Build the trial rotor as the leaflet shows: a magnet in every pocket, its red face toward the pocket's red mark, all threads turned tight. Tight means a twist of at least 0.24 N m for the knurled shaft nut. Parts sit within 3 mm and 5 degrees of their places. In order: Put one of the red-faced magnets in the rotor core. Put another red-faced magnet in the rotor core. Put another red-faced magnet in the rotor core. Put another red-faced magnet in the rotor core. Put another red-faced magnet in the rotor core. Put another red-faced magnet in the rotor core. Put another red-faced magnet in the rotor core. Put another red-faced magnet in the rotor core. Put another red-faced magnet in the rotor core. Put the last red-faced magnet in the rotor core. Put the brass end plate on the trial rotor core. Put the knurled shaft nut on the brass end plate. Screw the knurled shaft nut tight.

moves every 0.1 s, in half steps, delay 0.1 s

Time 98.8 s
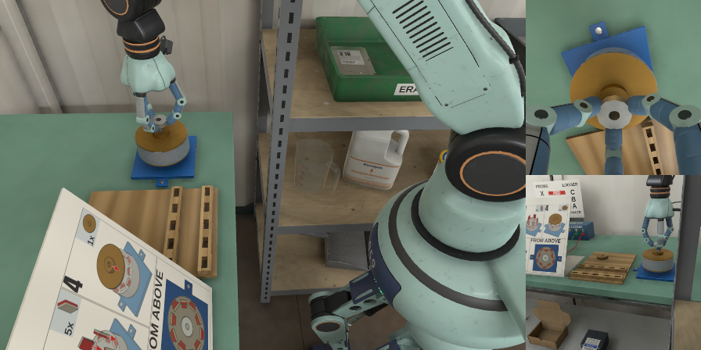C546 R453619403500600500574500433026t500479646i520512646m484510645e522516371

R500506500
R500506500
hold
hold
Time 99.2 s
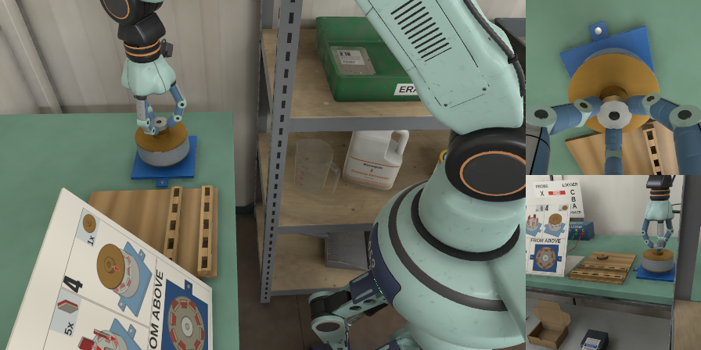C546 R453620403500600500574500433026t500479646i520512646m483510645e522517371

R500500500500546500500
R498502501500592500500
R499502503500606500500t500515493i482486489m514492493
R499500503499608498500
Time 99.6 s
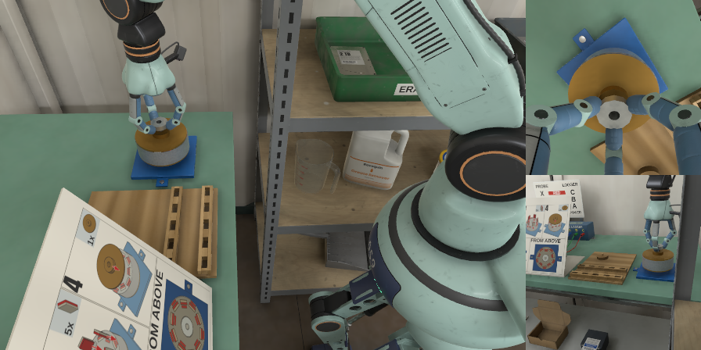C546 R452620403499600500539500408026t500479646i520511646m484510645e522517371

R499500503499610498500
R501502502500610500500
R501502504500610500500
R503500503500608500500
